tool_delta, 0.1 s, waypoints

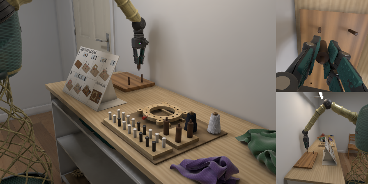R 2 357 1647, -1 100 -1, -93 -1 -37, 18. Base. Camera 521, 0 33 95, 100 1 0

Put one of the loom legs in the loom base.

R435491508501499506491 B500500500
